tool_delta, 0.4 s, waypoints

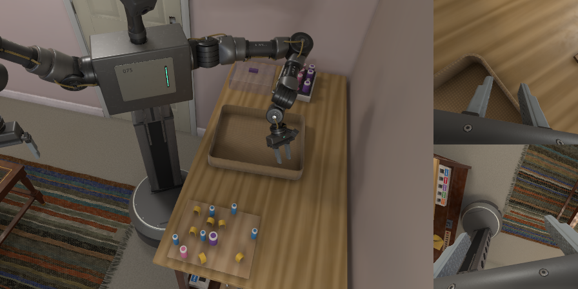R -590 723 575, 0 100 0, -96 0 -29, 110. L 295 1058 846, 25 87 -44, -87 0 -49, 38. Base. Camera 1194, 0 75 66, 100 -1 0

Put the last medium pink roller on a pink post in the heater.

R499499499 L550650528491500515500 B500500500
